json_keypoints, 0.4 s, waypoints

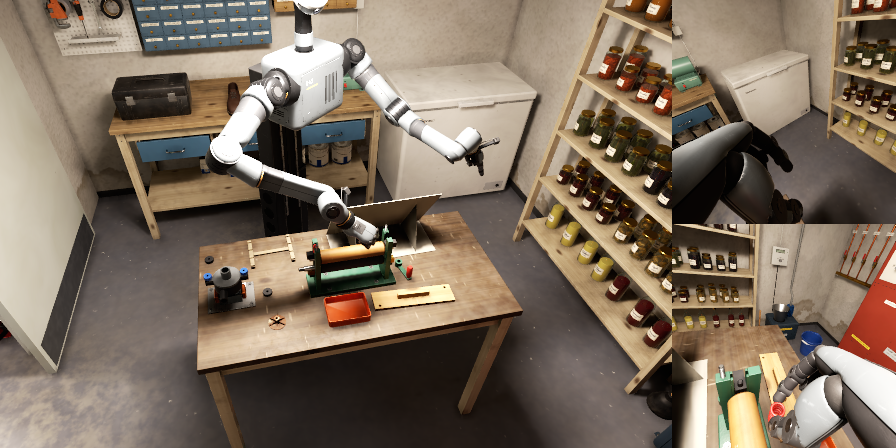R 512 -223 248, -13 39 -91, 98 17 -7, 6, tips 17 30 123, 25 59 125, 6 45 65, -13 42 58. L 657 325 309, 38 17 -91, 58 -81 9, 19, tips 16 -22 123, 26 -71 125, 6 -44 75, -13 -40 67. Base. Camera 1098 -1154 1288, -46 59 -66, 78 62 1
{"right": {"points": [528.5, -270.7, 356.8, 499.8, -225.7, 248.6, 524.9, -221.2, 246.8], "thumb": [16.5, 30.0, 123.1], "index": [24.6, 59.1, 124.8], "middle": [5.6, 45.0, 65.5], "ring": [-13.5, 42.2, 58.4]}, "left": {"points": [610.7, 304.9, 417.7, 667.9, 309.6, 310.5, 645.6, 341.1, 307.0], "thumb": [16.4, -22.1, 123.5], "index": [25.7, -70.6, 125.1], "middle": [5.6, -43.9, 74.7], "ring": [-13.1, -40.4, 66.7]}, "base": [0.0, 0.0, 0.000]}

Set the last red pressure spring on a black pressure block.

{"right": {"points": [560.0, -176.1, 386.7, 523.4, -143.5, 276.7, 540.2, -132.6, 276.2], "thumb": [17.8, 36.8, 121.5], "index": [24.5, 52.7, 122.9], "ring": [-13.2, 41.5, 59.0]}, "left": {"points": [610.7, 305.0, 417.7, 667.8, 309.8, 310.5, 645.7, 341.0, 307.0], "thumb": [16.5, -22.0, 123.5], "index": [25.9, -70.6, 125.1], "middle": [5.6, -44.1, 74.4], "ring": [-13.1, -40.4, 66.8]}, "base": [0.3, 0.0, 0.001]}
